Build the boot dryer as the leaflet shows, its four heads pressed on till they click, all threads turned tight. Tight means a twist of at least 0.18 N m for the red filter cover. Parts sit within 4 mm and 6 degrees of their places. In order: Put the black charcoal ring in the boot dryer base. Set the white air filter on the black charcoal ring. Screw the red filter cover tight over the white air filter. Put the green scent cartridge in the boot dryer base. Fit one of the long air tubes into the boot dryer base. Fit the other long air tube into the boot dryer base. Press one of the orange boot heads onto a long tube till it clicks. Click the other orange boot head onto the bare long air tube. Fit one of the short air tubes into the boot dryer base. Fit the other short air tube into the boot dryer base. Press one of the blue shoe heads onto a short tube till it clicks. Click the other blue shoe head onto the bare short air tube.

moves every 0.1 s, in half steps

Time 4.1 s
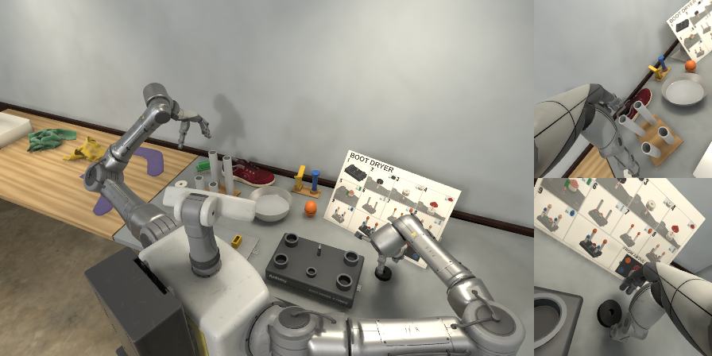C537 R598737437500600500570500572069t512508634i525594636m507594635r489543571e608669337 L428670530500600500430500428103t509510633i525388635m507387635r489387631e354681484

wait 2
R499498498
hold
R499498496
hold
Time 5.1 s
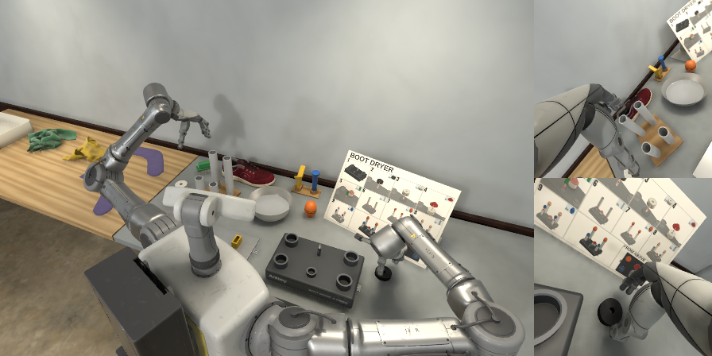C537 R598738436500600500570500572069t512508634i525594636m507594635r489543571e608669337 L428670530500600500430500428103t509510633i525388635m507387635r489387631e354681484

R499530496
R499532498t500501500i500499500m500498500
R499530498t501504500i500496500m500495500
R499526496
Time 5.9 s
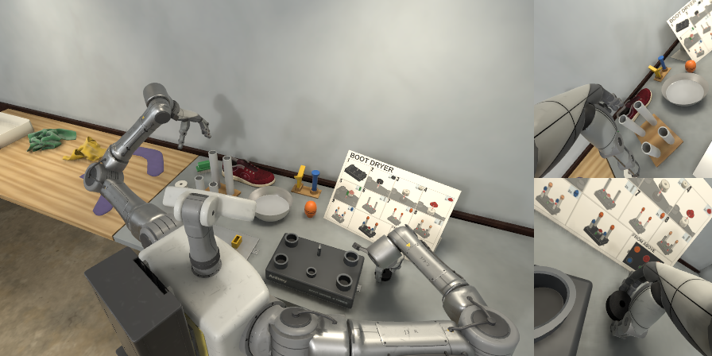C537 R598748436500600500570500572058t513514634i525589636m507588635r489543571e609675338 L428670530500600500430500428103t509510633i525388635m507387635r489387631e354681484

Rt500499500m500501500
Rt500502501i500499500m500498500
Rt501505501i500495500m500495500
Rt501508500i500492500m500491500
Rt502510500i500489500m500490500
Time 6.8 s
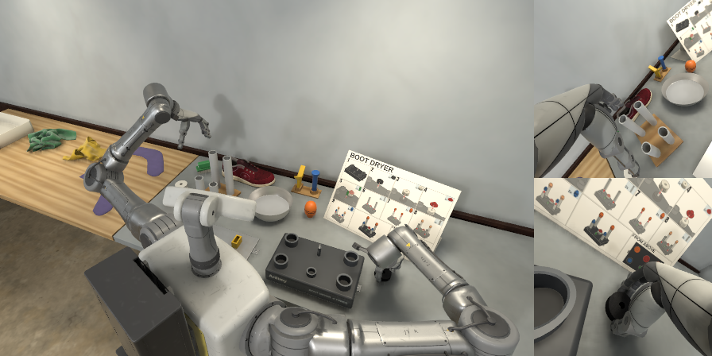C537 R598748437500600500570500572049t513518634i526582635m507582635r489543570e609675338 L428670530500600500430500428103t509510633i525388635m507387635r489387631e354681484

Rt502523495i499491498m500491497r500500497
Rt502522495i499487498m499487497r500500497
Rt502521496r500500497
Rt502521496r500500497
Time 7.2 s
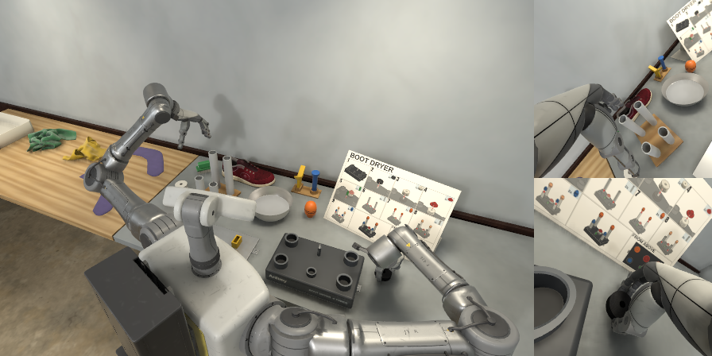C537 R598748436500600500570500572047t513519634i526582635m506582635r489543566e609675338 L428670530500600500430500428103t509510633i525388635m507387635r489387631e354681484

Rt502522495m500488497r500501497
R499494498t502523495i498489498r500501497
R499478498t502523495r500501497
R496456499t502523495
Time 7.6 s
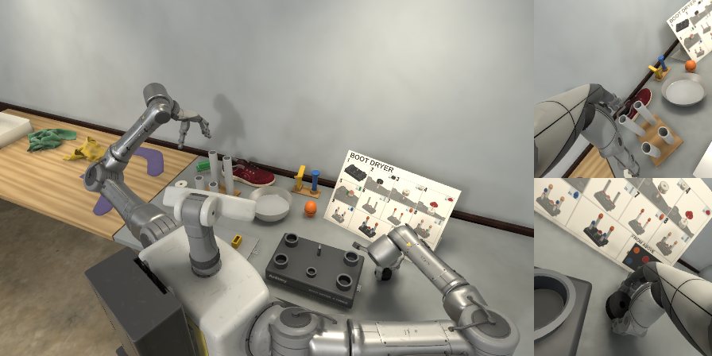C537 R598746437500600500570500572047t513519634i526582635m507582635r489544562e609674338 L428670530500600500430500428103t509510633i525388635m507387635r489387631e354681484

R486436502t502523495r500501498
R472422503t502523495
R453414509t502523495r500502499
R437414511t502523495e493454537
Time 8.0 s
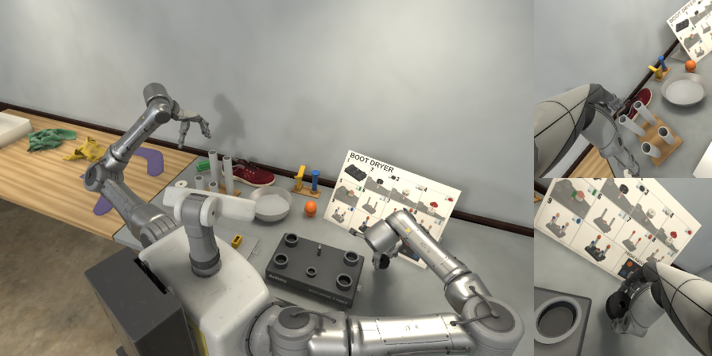C537 R592730438500600500570500572047t513519634i526582635m507582635r489546560e608666339 L428670530500600500430500428103t509510633i525388635m507387635r489387631e354681484

R422422510t502523495
R411432507t502523495
R400446506t502523495
R394460507t501523495
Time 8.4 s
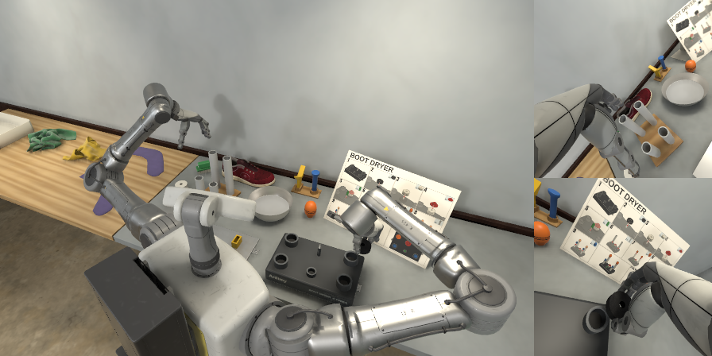C537 R573716440500600500570500572047t513519634i526582635m507582635r489547560e606658351 L428670530500600500431500428103t509510633i525388635m507387635r489387631e354681484

R391474510t501523495
R392484514t501523495
R405496515t501523495
R421506515t501523495
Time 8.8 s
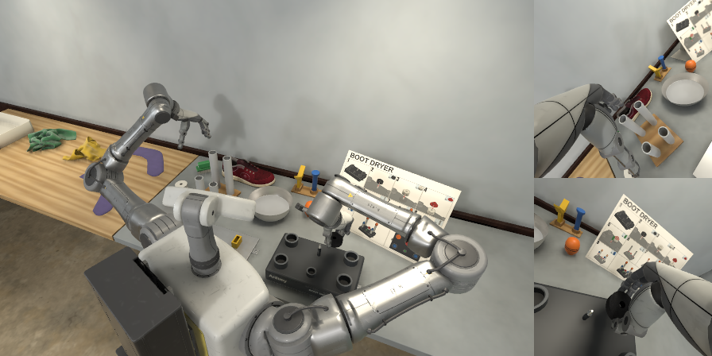C537 R550712443500600500570500572047t513519634i526582635m507582635r489547560e600654371 L428670531500600500430500428103t509510633i525388635m507387635r489387631e354681484

R442514509t501523495
R464516505t501523495
R484510500t501523495
Rt501523495
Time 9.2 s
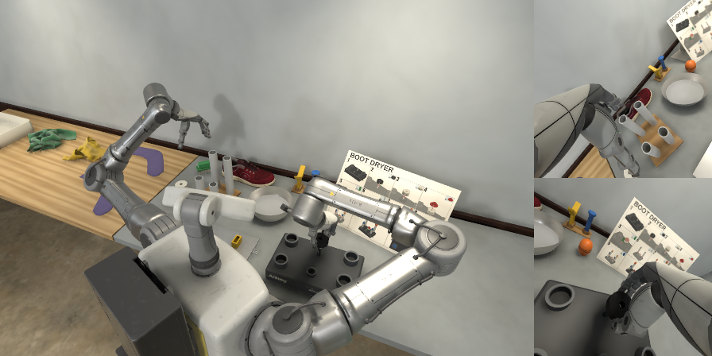C537 R541715445500600500570500572047t513519634i526582635m507582635r489547560e597655381 L428670530500600500430500428103t509510633i525388635m507387635r489387631e354681484

Rt501523495
Rt501523495
Rt501523495
Rt501523495
Rt501523495
R502502499t501523495
R502504501t501523495
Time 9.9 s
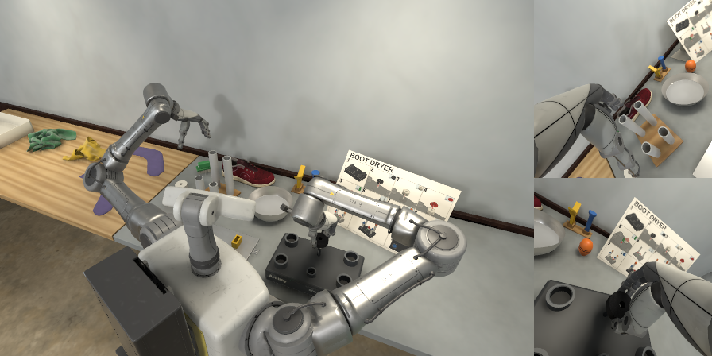C537 R541715446500600500570500572047t513519634i526582635m507582635r489547560e597655381 L428670530500600500430500428103t509510633i525388635m507387635r489387631e354681484

R502508499502500499500t501523495
R501512498t501523495
R499516496t501523495
R499518496t501523495
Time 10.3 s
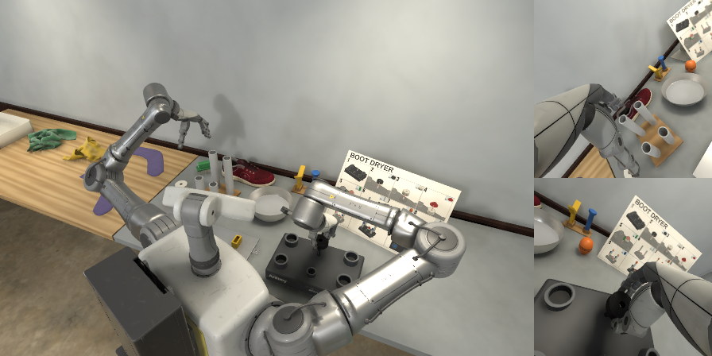C537 R542718446500600500570500572047t513519634i526582635m507582635r489547560e597657381 L428670530500600500430500428103t509510633i525388635m507387635r489387631e354681484

R499522498t501523495
R499524498t501523495
R501526498t501523495
R501526498t501523495
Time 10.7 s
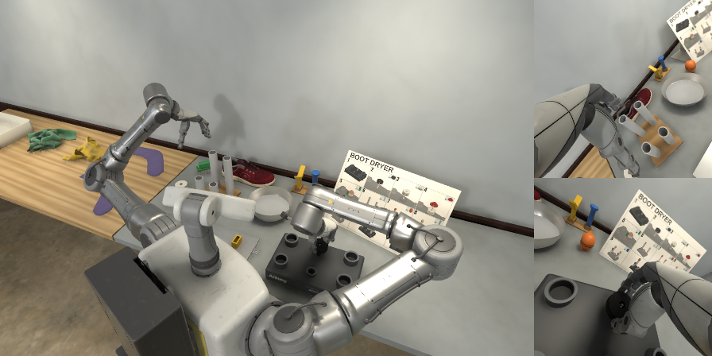C537 R542724446500600500570500572047t513519634i526582635m507582635r489547560e597660382 L428670530500600500430500428103t509510633i525388635m507387635r489387631e354681484

R499524496t501523495
R499524496t501523495
R499522498t501523495
R499520498t501523495
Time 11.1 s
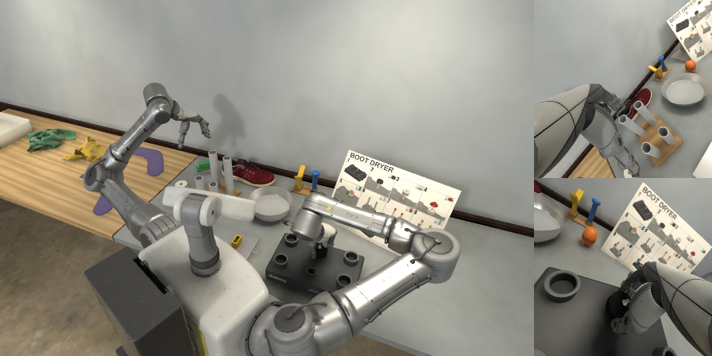C537 R542729446500600500570500572047t513519634i526582635m507582635r489547560e597664383 L428670530500600500430500428103t509510633i525388635m507387635r489387631e354681484

R501518498t501523495
R501514498t500523495
R499506498t500523495
Rt500523495
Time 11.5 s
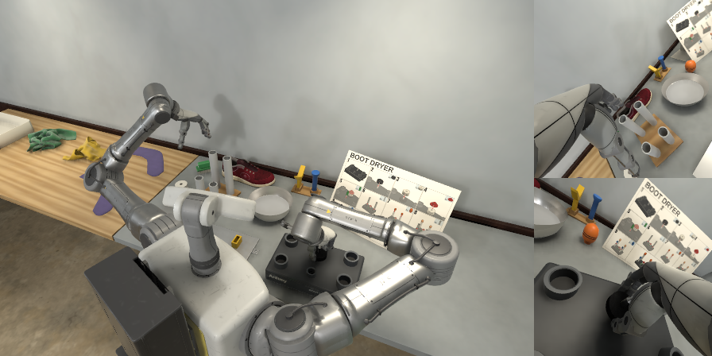C537 R542733446500600500570500572047t513519634i526582635m507582635r489547560e597666383 L428670530500600500430500428103t509510633i525388635m507387635r489387631e354681484

Rt500523495
Rt500523495
Rt500517497i499492499m500491498
Rt500506499i500497499m500497499
Rt500499500i500501500m500501500
hold
Ri500501500m500501500
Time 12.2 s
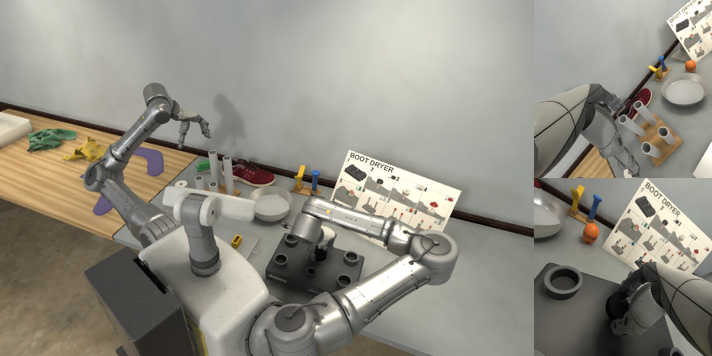C537 R542733446500600500570500572051t513516634i526584635m507584635r489547560e597666383 L428670530500600500430500428103t509510633i525388635m507387635r489387631e354681484

Rt500499500i500501500m500501500
Rt500498500i500503500m500503500
Rt499494500i500507500m500507500r500499503
Rt499492500i500509500m500509500r500499505
Rr500499506
Rm500504500r500499506
